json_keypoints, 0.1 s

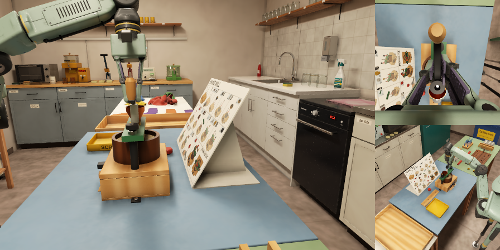R 698 -351 252, -1 -25 -97, -99 11 -2, 15. Base. Camera 661 -1011 337, 25 94 -25, 96 -27 -1
{"arm": {"points": [699.2, -321.1, 368.2, 715.3, -353.0, 252.3, 680.6, -349.2, 251.7]}, "base": [0.0, 0.0, 0.000]}

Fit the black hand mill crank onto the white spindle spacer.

{"arm": {"points": [700.1, -320.7, 367.1, 708.1, -352.2, 251.1, 687.8, -350.0, 250.9]}, "base": [0.2, 0.0, 0.000]}
